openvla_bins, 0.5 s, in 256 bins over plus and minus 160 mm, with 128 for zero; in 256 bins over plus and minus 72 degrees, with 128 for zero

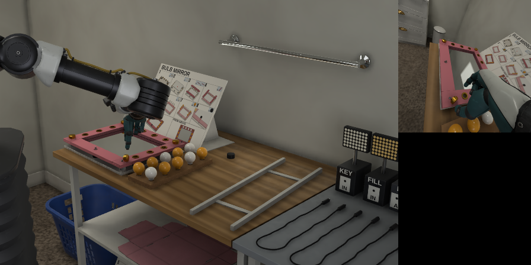R -250 33 1889, -16 93 33, -18 -36 92, 34, tips 15 14 124, 15 82 125, 6 44 75, -10 40 66, -21 39 59. Base. Camera 779, -1 -94 -34

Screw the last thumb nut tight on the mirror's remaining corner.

136 137 128 127 139 161 71 128 128 128 128 125 128 128 128 127 128 128 128 128 128 128 128 128 128
